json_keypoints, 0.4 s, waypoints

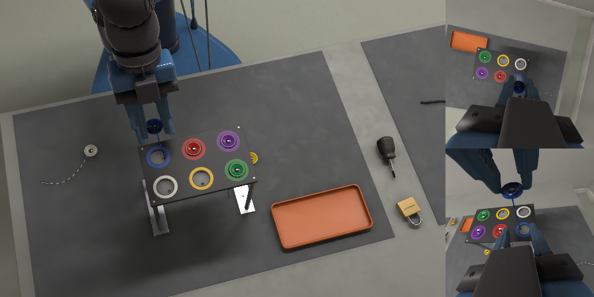R 609 -145 226, 85 4 -53, 4 -100 0, 44. L 642 -149 320, 42 -2 -91, -5 -100 0, 27. Camera 1042 -199 1128, -37 16 -91, 33 94 3
{"right": {"points": [507.5, -149.5, 288.9, 608.1, -113.2, 225.7, 610.7, -177.3, 225.6]}, "left": {"points": [591.5, -147.0, 428.2, 641.3, -172.4, 319.5, 643.5, -125.9, 319.6]}}

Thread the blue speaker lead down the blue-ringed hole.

{"right": {"points": [497.9, -150.0, 301.0, 596.3, -114.0, 234.2, 598.9, -178.2, 234.4]}, "left": {"points": [592.7, -148.2, 424.2, 643.2, -160.5, 315.5, 644.2, -140.5, 315.6]}}
